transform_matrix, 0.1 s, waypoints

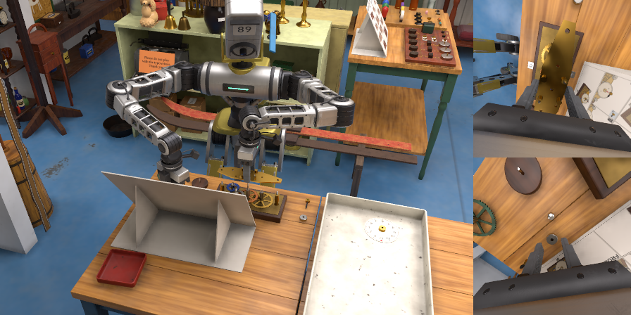R 467 -148 47, 0 1 -100, 54 84 0, 36. L 425 96 141, 0 0 -100, 100 -9 0, 52. Base. Camera 1556 278 1049, -79 -16 -59, -19 98 0
right matrix: -0.843 0.538 -0.003 0.467 0.538 0.843 0.005 -0.148 0.005 0.003 -1.000 0.047; gripper: 0.036
left matrix: 0.095 0.995 -0.002 0.425 0.995 -0.095 0.004 0.096 0.003 -0.002 -1.000 0.141; gripper: 0.052
base: 0.000 0.000 0.000

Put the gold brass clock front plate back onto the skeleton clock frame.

right matrix: -0.843 0.538 -0.002 0.467 0.538 0.843 0.006 -0.148 0.005 0.003 -1.000 0.047; gripper: 0.035
left matrix: 0.095 0.996 -0.002 0.425 0.996 -0.095 0.004 0.097 0.003 -0.002 -1.000 0.139; gripper: 0.041
